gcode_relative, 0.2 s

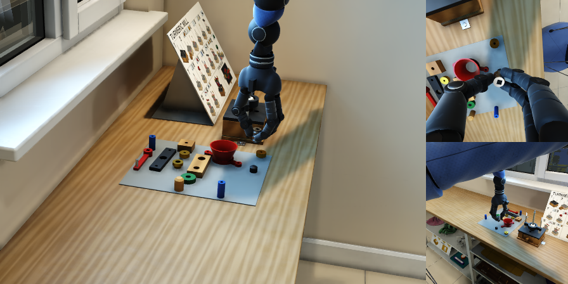R 675 -63 108, -1 0 -100, -98 18 1, 10, tips 0 -16 176, 15 16 177, -15 16 178. Base. Camera 261 1483 814, 29 -86 -42, -94 -35 6

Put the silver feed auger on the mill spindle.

G91 G1 X15.4 Y-35.9 Z24.8 A0.1 B0.3 C4.7 S0.0
